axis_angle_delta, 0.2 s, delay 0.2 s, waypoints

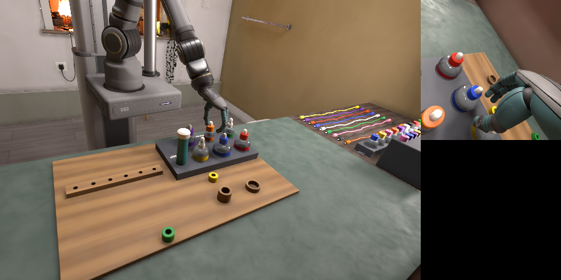R 458 124 862, -1 0 -100, 97 24 -1, 35, tips 12 15 105, 18 63 106, 3 63 106. Base. Camera 919 -292 1177, -64 57 -51, 60 79 13

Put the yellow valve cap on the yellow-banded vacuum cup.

position: 1.9 -1.7 -0.5; rotation: -0.02 -0.04 -1.00 13.3; gripper: 3.5; thumb: 0.0 0.1 0.0; index: 0.0 0.0 0.0; middle: 0.0 -0.1 0.0
base: 0.0 0.0 0.0
